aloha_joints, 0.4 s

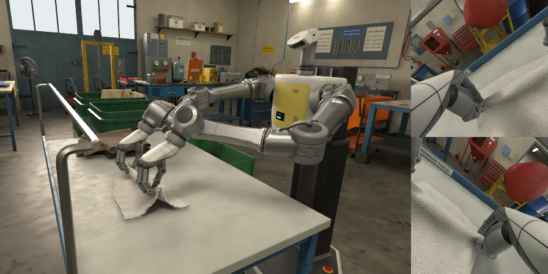R joints 80 21 -78 61 53 -57 59, 845 9 846, 2 0 -100, 99 15 2, 4, tips 18 45 132, 20 65 136, 6 64 135, -11 59 132. L joints 64 44 -59 83 43 -72 62, 818 234 870, 2 0 -100, -99 -15 -2, 2, tips 18 -45 132, 18 -63 136, 5 -61 135, -11 -56 131. Torso joints 624. Base. Camera 983 970 1236, -40 -88 -26, -91 40 4
[1.123, 0.774, -1.026, 1.452, 0.747, -1.248, 1.078, 0.02, 0.018, -0.045, 0.132, 0.018, -0.063, 0.136, 0.005, -0.061, 0.135, -0.011, -0.056, 0.131, 1.404, 0.370, -1.367, 1.068, 0.933, -0.996, 1.031, 0.04, 0.018, 0.045, 0.132, 0.020, 0.065, 0.136, 0.006, 0.064, 0.135, -0.011, 0.059, 0.132, 0.624, 0.000, 0.000, 0.000]

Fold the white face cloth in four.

[1.126, 0.776, -1.024, 1.454, 0.750, -1.253, 1.077, 0.00, 0.022, -0.076, 0.116, 0.021, -0.040, 0.126, 0.006, -0.051, 0.130, -0.011, -0.056, 0.131, 1.408, 0.368, -1.365, 1.064, 0.938, -1.000, 1.024, 0.00, 0.021, 0.073, 0.117, 0.022, 0.042, 0.126, 0.006, 0.053, 0.130, -0.011, 0.059, 0.131, 0.624, 0.000, 0.000, 0.000]
